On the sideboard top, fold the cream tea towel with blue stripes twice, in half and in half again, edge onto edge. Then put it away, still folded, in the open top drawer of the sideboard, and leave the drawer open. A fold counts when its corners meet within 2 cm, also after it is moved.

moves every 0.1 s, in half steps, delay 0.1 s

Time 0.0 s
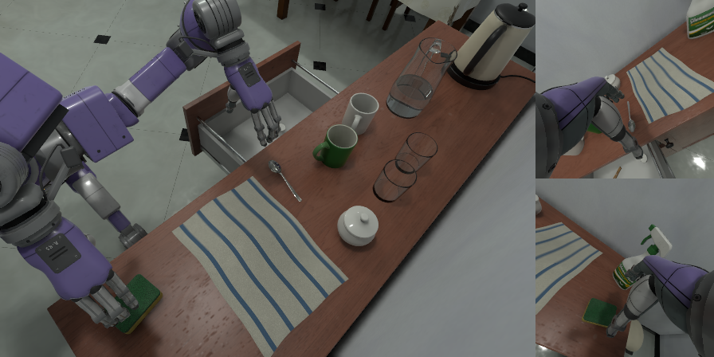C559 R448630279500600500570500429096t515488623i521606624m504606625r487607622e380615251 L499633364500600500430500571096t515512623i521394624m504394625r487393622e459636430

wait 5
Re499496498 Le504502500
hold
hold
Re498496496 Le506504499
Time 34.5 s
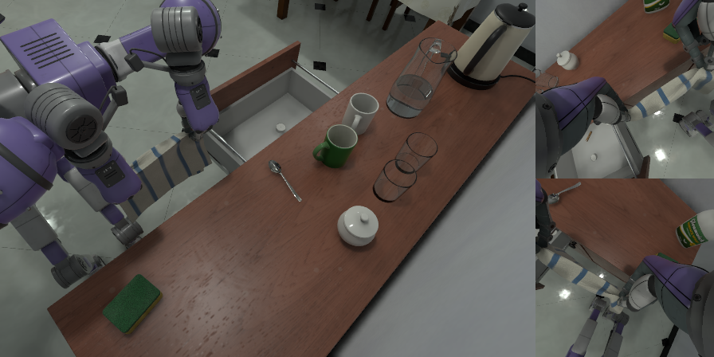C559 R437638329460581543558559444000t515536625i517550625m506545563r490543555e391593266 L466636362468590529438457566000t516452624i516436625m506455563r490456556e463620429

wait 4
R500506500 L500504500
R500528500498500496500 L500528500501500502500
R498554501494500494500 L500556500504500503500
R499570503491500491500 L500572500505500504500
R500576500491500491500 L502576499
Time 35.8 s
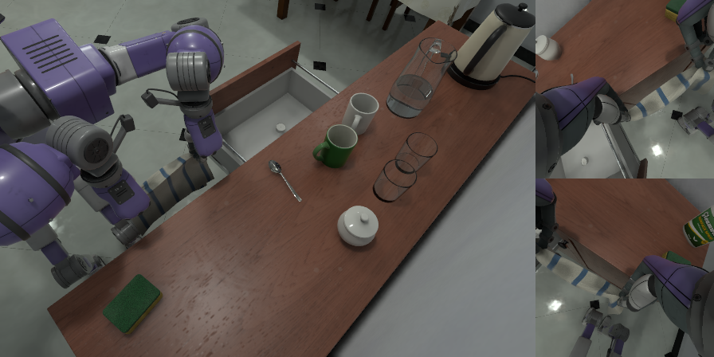C559 R439661328468587536563549440000t515536625i517550625m506545563r490543555e394601264 L468659360464588532440452564000t516452624i516436625m506455563r490456556e462630430

R537516459e500508496 L538516461500500500500
R541508458499500498500 L542510459
R541506458 L543506458
R541506458496502497500 L542506459496500497500
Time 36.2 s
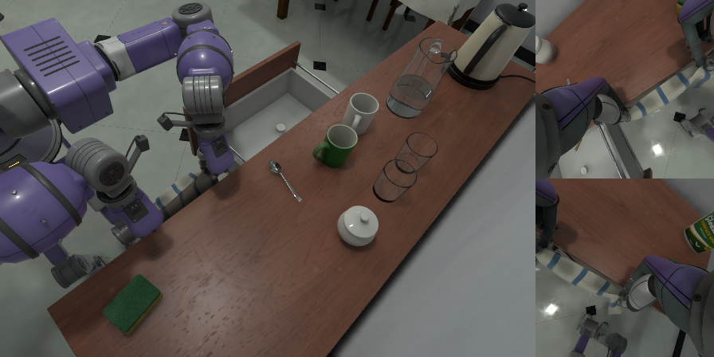C559 R447664320469588536564547439000t515536625i517550625m506545563r490543555e394603263 L476663352464587533440451563000t516452624i516436625m506455563r490456556e466614425

R543506457 L543506457e516448462
R544506456495500496500 L543504454495500496500e517456457
R545506453494500494500 L545504453495500496500
R545506453493500492500 L545504453494500494500
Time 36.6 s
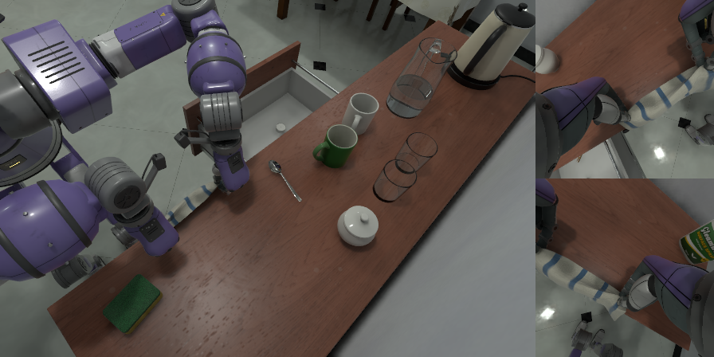C559 R457665309471590533565544437000t515536625i517550625m506545563r490543555e395605263 L486664342466589531439454565000t516452624i516436625m506455563r490456556e470604416

R546506455494500494500e507522501 L548506454494498494500
R548504454493500492500e509530500 L548506454493498495500
R545506453493500492500e510538501 L548506454493500495500e507498480
R543506454493500492500e512532505 L546506455494500494500e513486452
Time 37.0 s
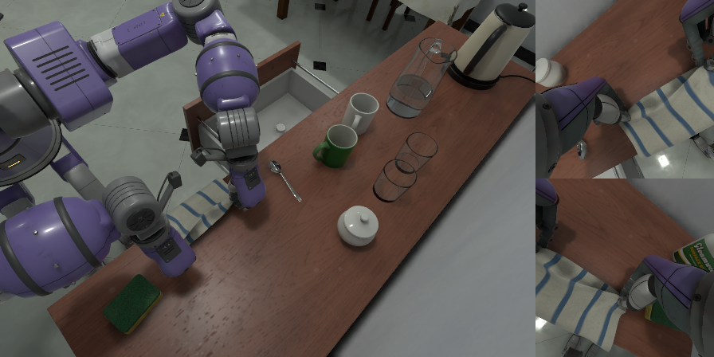C559 R466667300475592529566539436000t515536625i517550625m506545563r490543555e396611264 L495665333468591528438458566000t516452624i516436625m506455563r490456556e473600406

R545504453493502495500 L547504452495500496500
R545506453493502495500 L545506453495500496500
R547508452493500492500 L546510455494500494500
R548506454493500492500 L548506454494498494500
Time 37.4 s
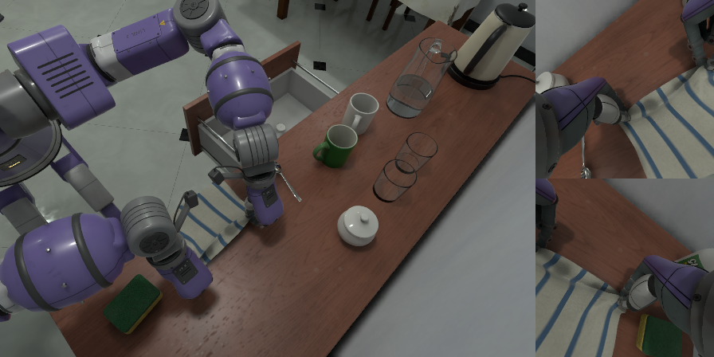C559 R476668290479594525567533434000t515536625i517550625m506545563r490543555e399614267 L505667323471593525437462567000t516452624i516436625m506455563r490456556e475597394

R545506453493500492500 L545506453494498494500
R546506455493500492500 L546506455494500494500
R544506456493500492500 L545506457495500496500
R539506459493500495500 L542506459495500496500
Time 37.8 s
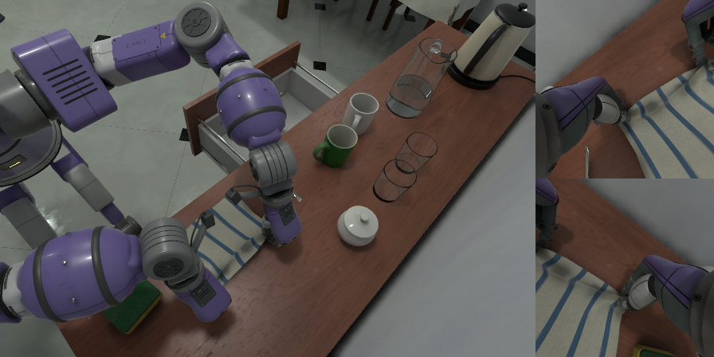C559 R486669281483596522569527433000t515536625i517550625m506545563r490543555e403616272 L515668313474594521435467568000t516452624i516436625m506455563r490456556e477598383

R524504473495500496500 L525504475
hold
L500500500
hold
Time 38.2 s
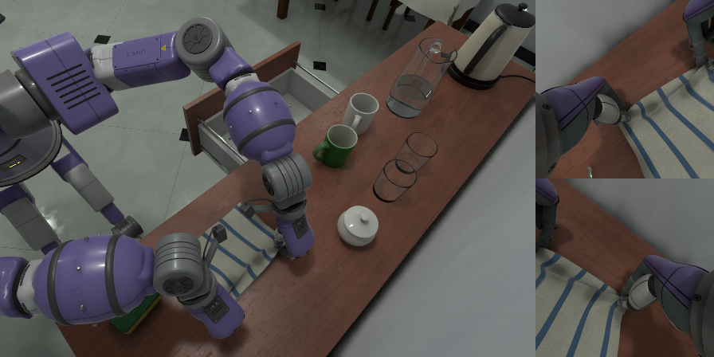C559 R490670276486597519570524432000t515536625i517550625m506545563r490543555e404617274 L519669309476595520435469569000t516452624i516436625m506455563r490456556e478599379

hold
L502498499t500493498i501510498m500501501r500501501
L504494498t499509501i500501499m500501505r500502504
L504494495t499525501i499490500m500501508r500503509
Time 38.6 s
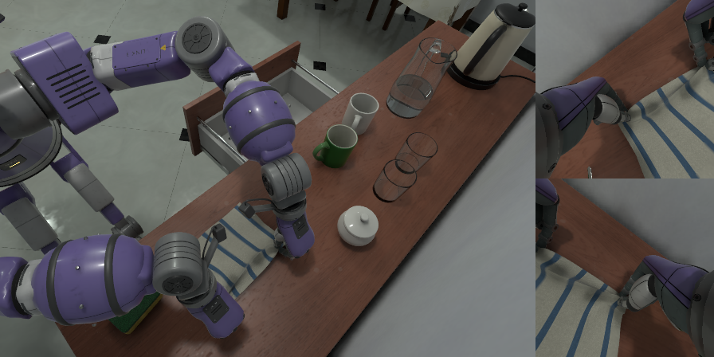C559 R490670276486597519570524432000t515536625i517550625m506545563r490543555e404617274 L519668309476595520434469569000t516453624i515437625m506456564r490458557e478599379

L506494494t499529500i499486500m500501509r500501507
L508490493t500526499r500501506
L507482492t500513499i500494500m500501504
L505470493m500500502r500501502
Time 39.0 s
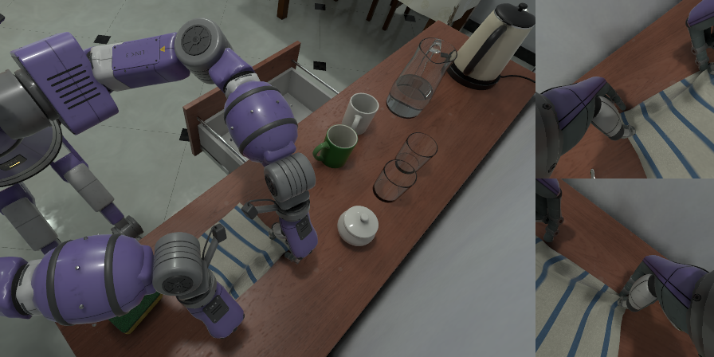C559 R490670276486597519570524432000t515536625i517550625m506545563r490543555e404617274 L521665307476595520434469569028t515483624i515423625m506457573r490460565e478599377

L502462499499500498500
L489470522490506490500
L476488547481510481500
L465506562476514477500
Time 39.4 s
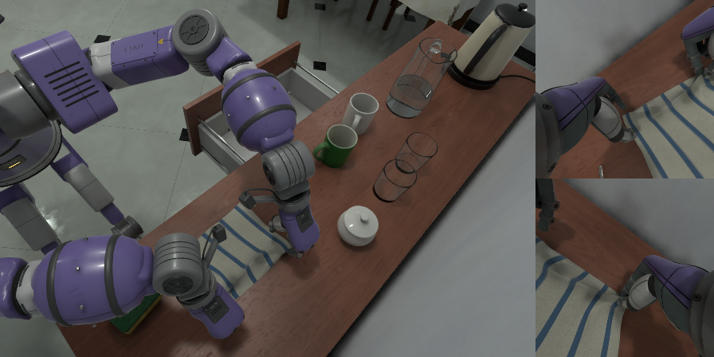C559 R490670276486597519570524432000t515536625i517550625m506545563r490543555e404617274 L519661311483598514435478573029t515484624i515423625m506457574r490460566e476597388

L461518562475516475500
L463528554477514478500
L468530547481512481500
L479520529490508490500
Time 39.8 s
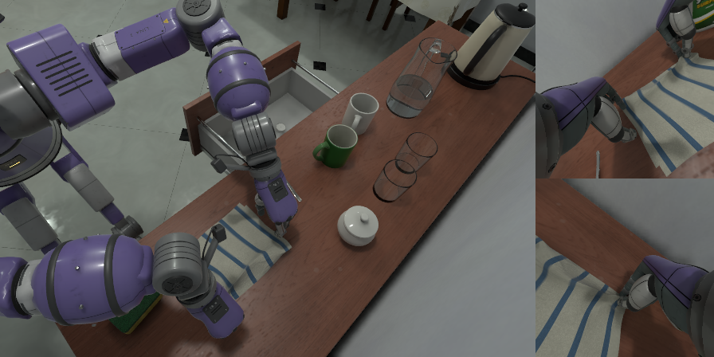C559 R490670276486597519570524432000t515536625i517550625m506545563r490543555e404617274 L512665322501600498441502581029t515484624i515423625m506457574r490460566e472606413

L491506509496504497500
hold
hold
hold
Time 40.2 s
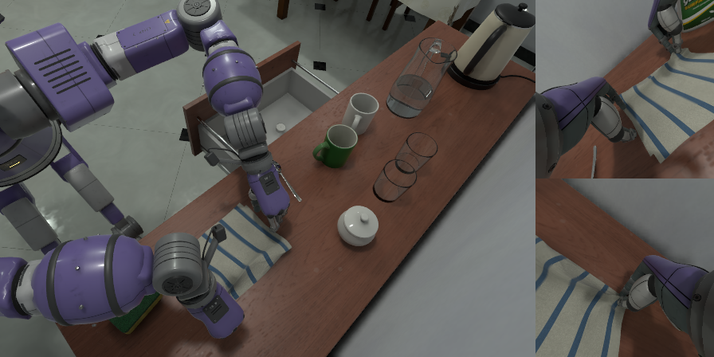C559 R490670276486597519570524432000t515536625i517550625m506545563r490543555e404617274 L511666324502600496443504582029t515484624i515423625m506457574r490460566e471608415

L492512507
L484522513
L486524512500502500500
L492518507
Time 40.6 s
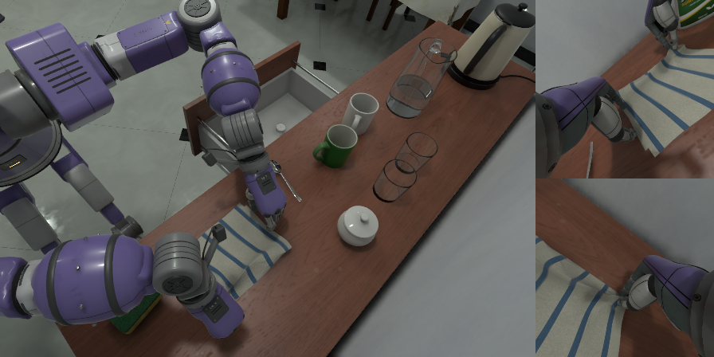C559 R490670276486597519570524432000t515536625i517550625m506545563r490543555e404617274 L509669325502600496443504582029t515484624i515423625m506457574r490460566e470611417

L496518502
L498516501
hold
hold
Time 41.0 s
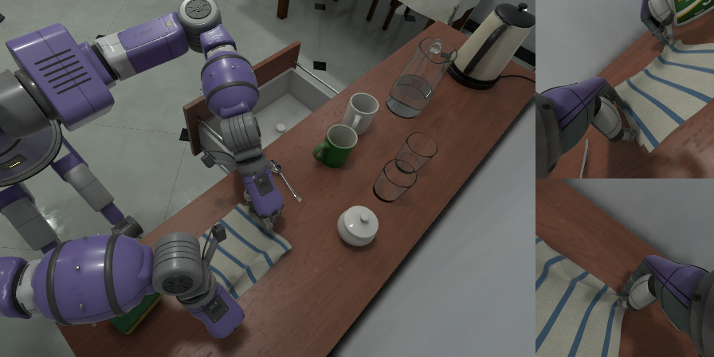C559 R490670276486597519570523432000t515536625i517550625m506545563r490543555e404617274 L509672326502600496443504582029t515484624i515423625m506457574r490460566e470611418

hold
Lt500503500i500497500
Lt500507500i500494500
Lt501509500i500494500
Lt501509500
Lt501508500
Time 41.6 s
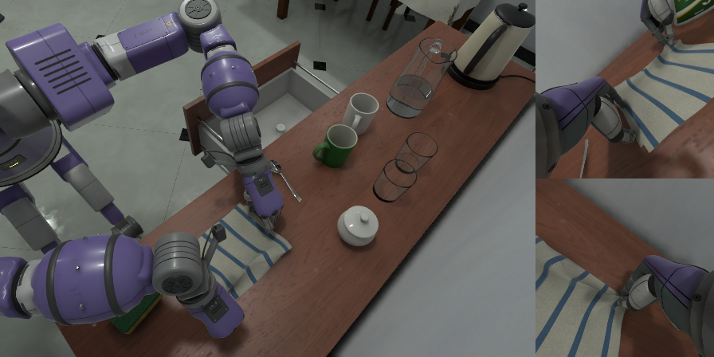C559 R490670276486597519570524432000t515536625i517550625m506545563r490543555e404617274 L509672326502600496443504582036t515488624i515417625m506457574r490460566e470611417

hold
Lt500505501
hold
Lt500502501
hold
Lt500501500
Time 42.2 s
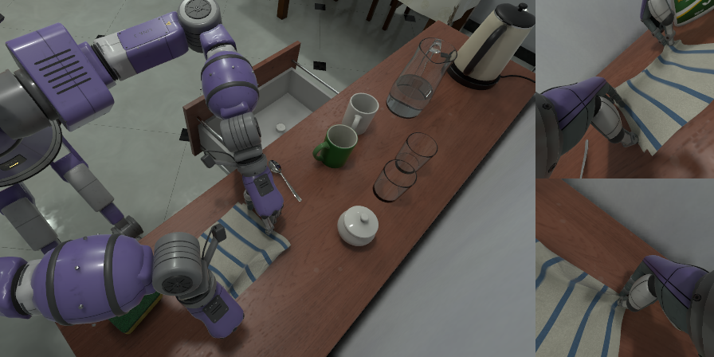C559 R490670276486597519570524432000t515536625i517550625m506545563r490543555e404617274 L509672326502600497443504582041t515492625i515417625m506457574r490460566e470611417

hold
Lt500501500
Lt500500499
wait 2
L501506502503500501500t499499500
L500506500504500503500
Lt499499500
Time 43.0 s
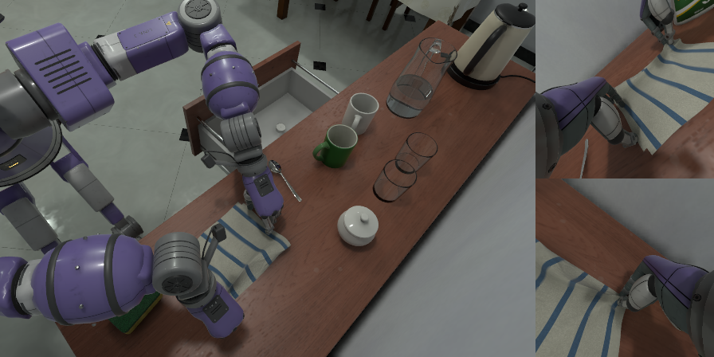C559 R490670276486597519570524432000t515536625i517550625m506545563r490543555e404617274 L508672326501600498443502582040t515492624i515416625m506457574r490460566e471610417

Lt499498500
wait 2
Lt500502501i501496500
Lt500503501i501495500
hold
Lt500504500i500497500
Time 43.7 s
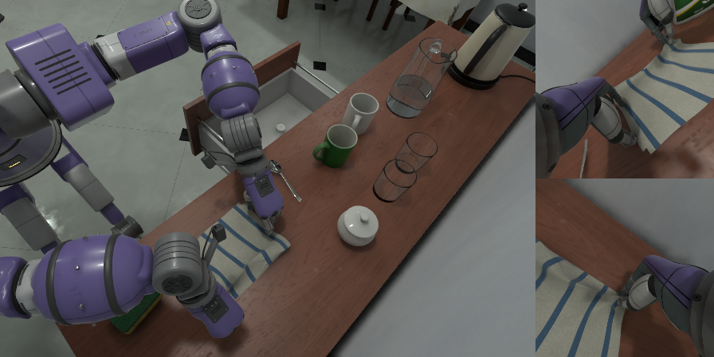C559 R490670276486597519570524432000t515536625i517550625m506545563r490543555e404617274 L508672326501600498443502582042t515491625i515413625m506457574r490460566e471610416

Li500499500
Lt501504500i500501500
L501506502t501504500
Lt501504500
Lt500504499i499501500
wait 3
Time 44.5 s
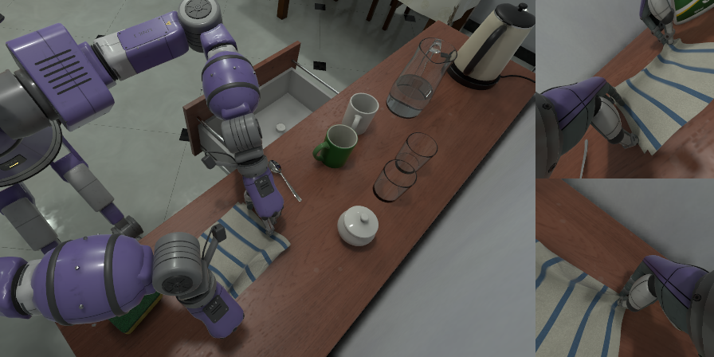C559 R490670276486597519570524432000t515536625i517550625m506545563r490543555e404617274 L508672325501600498443502582045t515494624i515413625m506457574r490460566e471610416

L501496502
L499486503i500499500
L491464500t500501500
L477452494503502501500t500498500
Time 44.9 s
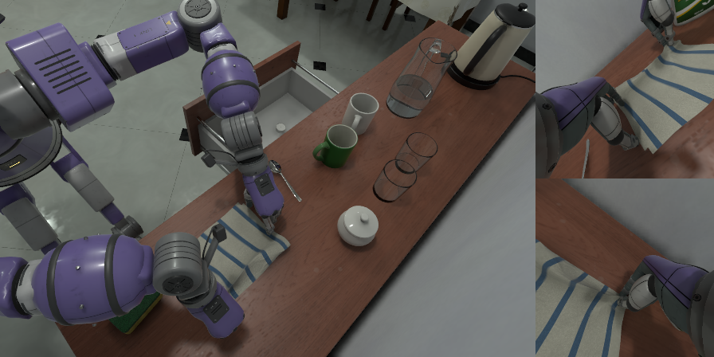C559 R490670276486597519570524432000t515536625i517550625m506545563r490543555e404617274 L508669326501600498443502582047t515497624i515413625m506457574r490460566e470610417

L446460488506504503500
L419480485510506506500
L403490484511506508500e502482487
L402494482513506507500e505474479
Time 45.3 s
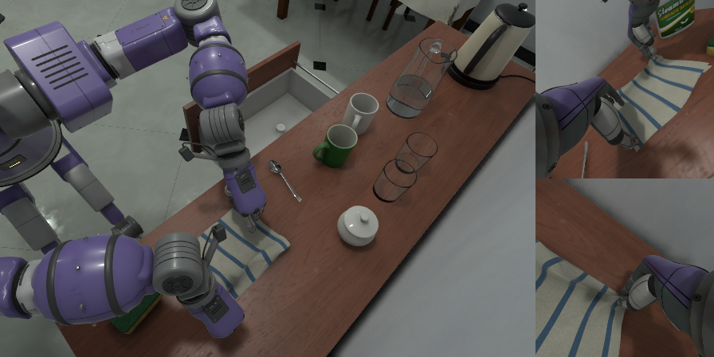C559 R490670276486597519570524432000t515536625i517550625m506545563r490543555e404617274 L490663323497600505447494584046t515495624i515412625m506457574r490460566e470606416

L402496482514506509500
L407498484511506508500
L427508487508506507500
L452518492505504504500
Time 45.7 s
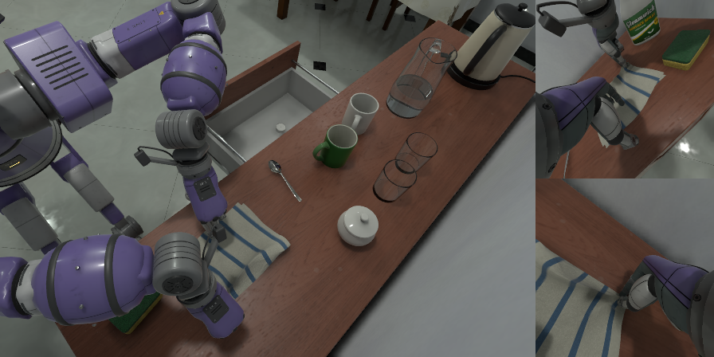C559 R490669276486597519570524432000t515536625i517550625m506545563r490543555e404617274 L473664320493599513451485586046t515495624i515412625m506457574r490460566e471599410

L478514496502502504500
L495506498
hold
L500500500
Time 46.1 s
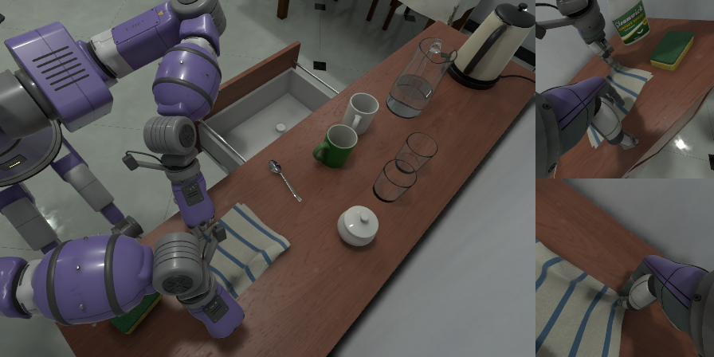C559 R490670276486597519570524432000t515536625i517550625m506545563r490543555e404617274 L471665320492599513451484586046t515495624i515412625m506457574r490460566e471598408

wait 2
L498514505
L497528511
L499530510
L500524504
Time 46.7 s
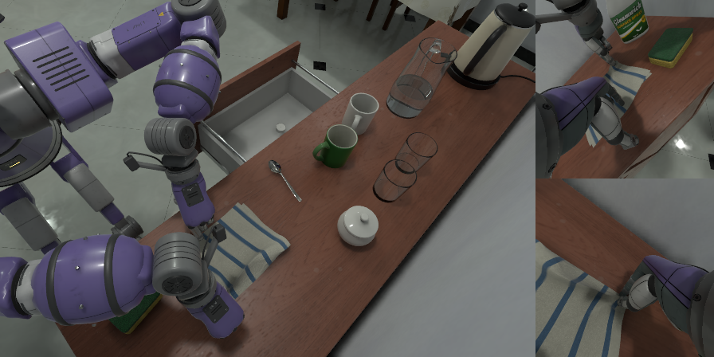C559 R490670276486597519570524432000t515536625i517550625m506545563r490543555e404617274 L470669321492599514451484586046t515495624i515412625m506457574r490460566e472601409

hold
L500504500
hold
Li501500500
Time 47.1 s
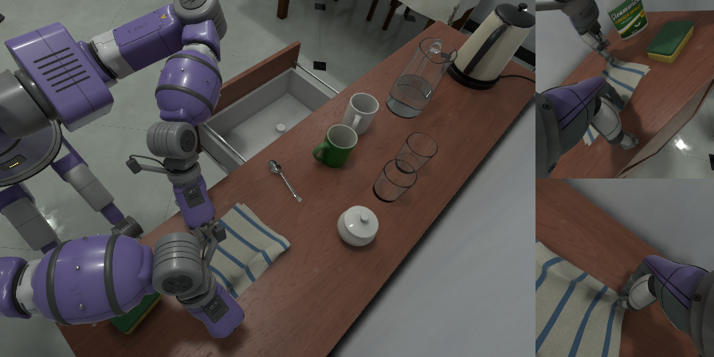C559 R490670276486597519570524432000t515536625i517550625m506545563r490543555e404617274 L471670321492599513451485586045t515495624i515413625m506457574r490460566e472601409

Rt501512496i502486495
R503502494t501511496i502488495 Lt500499501
R507502487t501510497i502489496
R507504483r500500501
R505504484t501511497i502492497m500500501
R503502489t501510498
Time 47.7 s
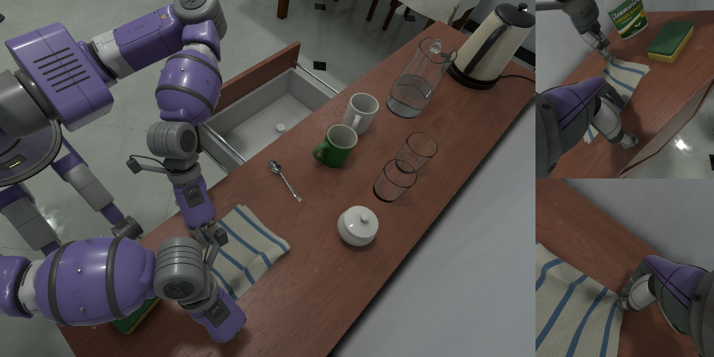C559 R491670274486597519570524432000t515535625i517549625m506545563r490543556e405618276 L471670321492599513451485586045t515494625i515413625m506457574r490460566e472601409

Ri501492497m500499502r500499501 Li500500501
Rr500499501
Rr500499502
hold
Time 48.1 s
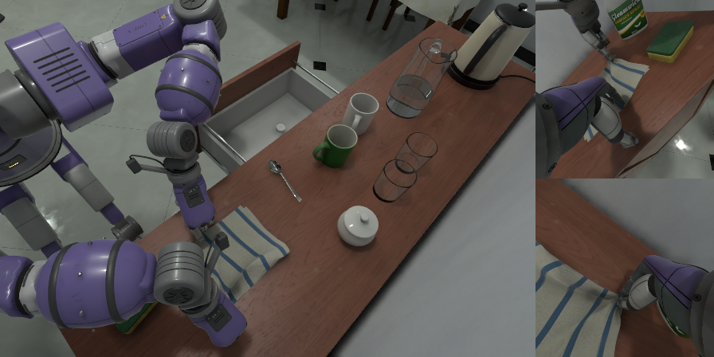C559 R491670273486597519570524432000t515534625i517548625m506544565r490542558e405618276 L471670321493599513451485586044t515494625i515413626m506457574r490460566e472601409

Rm500500501
Rt501509497i501493497
R503500496t501502499i500502501m500500503r500500502
R504498495t500488500i498520503m500500506r500499505
R506496494t501479500i498531502m500499508r500499506
R507492496t500477499i498531501m500500506r500499505 Li501499499
